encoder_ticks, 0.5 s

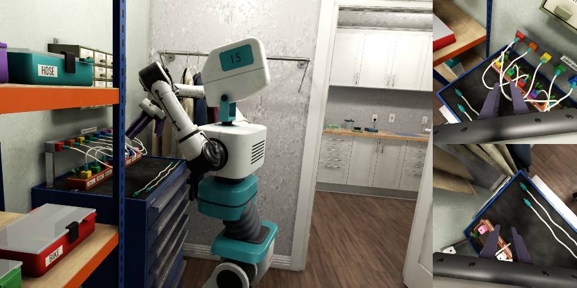R joints 133 28 -113 86 -77 91 -6, 545 -212 179, 32 -24 -92, -76 51 -40, 25. L joints 145 7 -113 94 -72 97 -37, 469 101 213, 46 45 -76, 87 -39 30, 25. Torso joints 338. Base. Camera -364 1088 427, 39 -90 -18, -91 -41 6
3563,2371,757,3028,1178,3089,1975,25,3695,2125,764,3116,1228,3147,1624,25,338,0,0,2048

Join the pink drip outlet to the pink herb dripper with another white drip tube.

3555,2356,708,3125,1144,3181,1759,25,3675,2120,697,3193,1410,3244,1850,25,338,0,0,2048
